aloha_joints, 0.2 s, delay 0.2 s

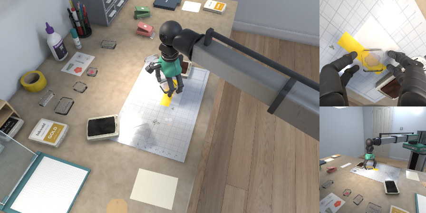R joints -22 231 233 0 -90 21, 930 345 22, 0 0 -100, 100 2 0, 68, tips 18 -42 146, 18 42 146, -18 42 147, -18 -42 146. Torso joints 698. Camera 416 642 714, 52 -26 -82, -45 -89 0
[-0.375, 0.231, 0.233, -0.006, -1.569, 0.359, 0.54, 0.018, -0.042, 0.146, 0.018, 0.042, 0.146, -0.018, 0.042, 0.147, -0.018, -0.042, 0.146, 0.698]

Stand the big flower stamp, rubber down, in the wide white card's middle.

[-0.376, 0.231, 0.233, -0.006, -1.569, 0.359, 0.48, 0.018, -0.036, 0.146, 0.018, 0.036, 0.146, -0.018, 0.036, 0.147, -0.018, -0.036, 0.146, 0.697]
